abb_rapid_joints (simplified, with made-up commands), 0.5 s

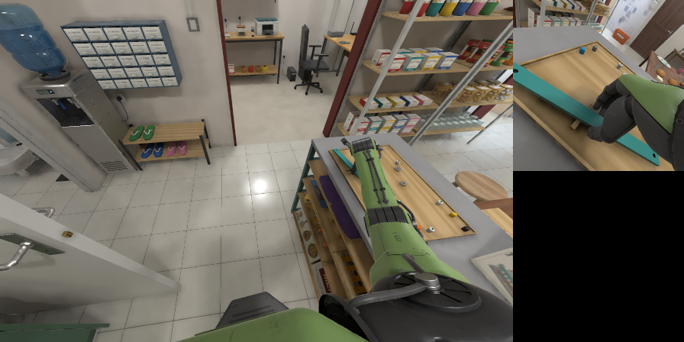R joints 32 39 61 -79 66, 543 -586 27, 6 0 -100, 14 -99 1, 28, tips 15 26 125, 23 74 126, 6 65 126, -10 40 67. Torso joints 730. Base. Camera 126 -17 623, 65 -14 -75, -21 -98 0
MoveAbsJ [32.4,38.7,60.5,-78.8,65.6], v10, fine, tool0;
g_MoveTo 28.3;
Set_thumb [15.2,26.2,124.6];
Set_index [23.1,74.3,125.6];
Set_middle [6.5,64.7,126.3];
Set_ring [-9.9,40.1,66.6];
Set_torso [729.5];
Set_base [0.0,0.0,0.0];

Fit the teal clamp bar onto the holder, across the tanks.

MoveAbsJ [32.7,38.7,60.7,-79.2,65.4], v10, fine, tool0;
g_MoveTo 6.0;
Set_thumb [15.8,39.7,120.6];
Set_index [23.1,66.0,123.8];
Set_middle [5.5,55.3,121.4];
Set_ring [-9.9,40.2,61.8];
